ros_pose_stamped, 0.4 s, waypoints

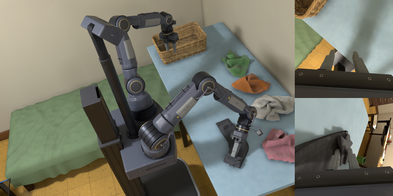R 415 -303 833, -60 -52 -61, -46 -41 79, 18. L 356 429 1039, 0 -1 -100, 65 -76 0, 44. Base. Camera 40 -1160 2201, 4 73 -68, 94 -25 -22
right_pose: {position: {x: 0.4153, y: -0.3034, z: 0.8332}, orientation: {x: 0.819, y: -0.369, z: -0.184, w: 0.400}}
right_gripper: {position: 0.0183}
left_pose: {position: {x: 0.3556, y: 0.4293, z: 1.0391}, orientation: {x: 0.939, y: 0.344, z: -0.002, w: 0.003}}
left_gripper: {position: 0.0438}
base: {forward: 0.0000, left: 0.0000, turn_left: 0.000}

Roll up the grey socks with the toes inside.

right_pose: {position: {x: 0.4283, y: -0.2913, z: 0.8561}, orientation: {x: 0.836, y: -0.376, z: -0.167, w: 0.363}}
left_pose: {position: {x: 0.3556, y: 0.4288, z: 1.0393}, orientation: {x: 0.939, y: 0.344, z: -0.002, w: 0.002}}
base: {forward: 0.0001, left: 0.0000, turn_left: 0.000}
